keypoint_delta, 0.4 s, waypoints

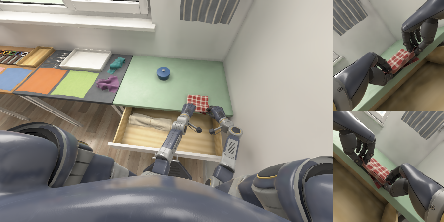R 294 682 383, -13 84 53, -18 -54 82, 0, tips 17 43 122, 22 56 125, 4 53 125, -12 51 122, -28 53 109. L 178 681 397, 25 84 48, -38 54 -75, 0, tips 15 -41 123, 21 -56 125, 4 -56 125, -12 -50 122, -27 -52 110. Base. Head 7 60. Camera 1506, 0 87 50, 100 0 0

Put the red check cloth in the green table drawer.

R502475505499500501499500501t501513495i499490496m500497499r500499500l500499500 L500475506501500500501500500t502485494i499509497m500506498r500499500l500500500 B500500500
